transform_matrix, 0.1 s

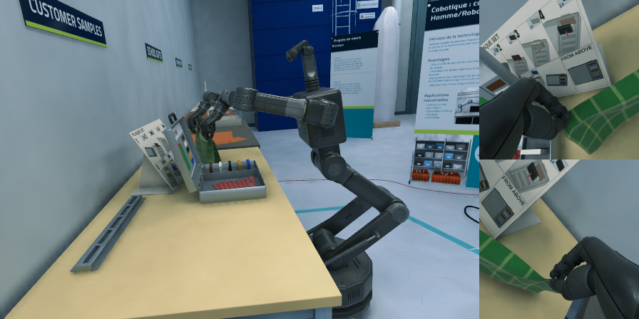R 665 -283 954, 2 1 -100, 93 37 2, 0, tips 14 36 125, 21 49 125, 5 48 125, -10 43 56, -22 42 51. L 565 -38 954, 2 1 -100, -93 -38 -2, 0, tips 18 -39 124, 25 -45 124, 7 -46 124, -10 -43 56, -22 -42 51. Base. Camera 394 1469 1245, 2 -96 -26, -100 0 -7
right matrix: -0.372 0.928 0.022 0.665 0.928 0.372 0.008 -0.283 -0.001 0.023 -1.000 0.954; gripper: 0.000; thumb: 0.014 0.036 0.125; index: 0.021 0.049 0.125; middle: 0.005 0.048 0.125; ring: -0.010 0.043 0.056; little: -0.022 0.042 0.051
left matrix: 0.375 -0.927 0.018 0.565 -0.927 -0.375 0.006 -0.038 0.002 -0.019 -1.000 0.954; gripper: 0.000; thumb: 0.018 -0.039 0.124; index: 0.025 -0.045 0.124; middle: 0.007 -0.046 0.124; ring: -0.010 -0.043 0.056; little: -0.022 -0.042 0.051
base: 0.000 0.000 0.000

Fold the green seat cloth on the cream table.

right matrix: -0.373 0.928 0.026 0.636 0.928 0.372 0.014 -0.296 0.003 0.029 -1.000 0.926; thumb: 0.018 0.065 0.113; index: 0.019 0.034 0.118; middle: 0.005 0.035 0.117; ring: -0.011 0.043 0.056
left matrix: 0.375 -0.927 0.022 0.536 -0.927 -0.375 0.013 -0.050 -0.004 -0.026 -1.000 0.926; thumb: 0.018 -0.064 0.113; index: 0.020 -0.036 0.119; middle: 0.005 -0.037 0.119
